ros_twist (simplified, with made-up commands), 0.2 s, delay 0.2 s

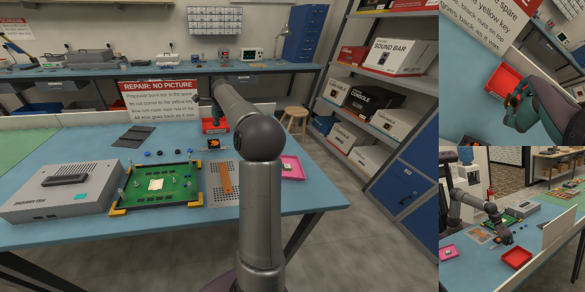R 686 -159 934, -1 0 -100, 95 -31 -1, 12, tips 18 28 107, 17 65 108, 6 45 63, -10 42 56, -22 42 51. Base. Head -24 37. Camera 21 118 1341, 73 -32 -61, -41 -91 0

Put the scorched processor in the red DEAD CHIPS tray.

twist: {linear: {x: 0.059, y: -0.018, z: -0.014}, angular: {x: -0.03, y: 0.01, z: -0.02}}
gripper: {position: 0.000}
thumb: {thumb_x: 0.000, thumb_y: 0.000, thumb_z: 0.000}
index: {index_x: 0.000, index_y: 0.000, index_z: 0.000}
middle: {middle_x: 0.000, middle_y: 0.000, middle_z: 0.000}
ring: {ring_x: 0.000, ring_y: 0.000, ring_z: 0.000}
little: {little_x: 0.000, little_y: 0.000, little_z: 0.000}
cmd_vel: {linear: {x: 0.000, y: 0.000}, angular: {z: 0.00}}
head: {pan: 0.00, tilt: 0.00}
